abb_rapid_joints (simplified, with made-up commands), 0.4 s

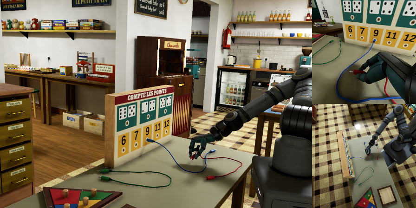R joints 115 61 66 133 -10 6 -23, 390 -139 41, 25 59 -77, 92 -39 -1, 2, tips 13 28 104, 17 48 106, 6 38 53. Torso joints 484. Base. Camera 344 946 457, 18 -96 -19, -98 -20 4
MoveAbsJ [115.0,61.2,65.6,133.5,-9.8,6.4,-23.1], v10, fine, tool0;
g_MoveTo 2.0;
Set_thumb [13.5,28.2,104.4];
Set_index [16.7,47.7,106.0];
Set_middle [5.7,37.8,53.0];
Set_torso [484.2];
Set_base [0.0,0.0,0.0];

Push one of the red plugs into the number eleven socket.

MoveAbsJ [112.1,51.8,67.1,137.9,1.9,-12.7,-12.2], v100, fine, tool0;
g_MoveTo 0.0;
Set_thumb [17.4,43.2,99.4];
Set_index [16.3,33.4,100.0];
Set_middle [5.7,37.3,53.6];
Set_base [-0.1,-0.1,0.0];
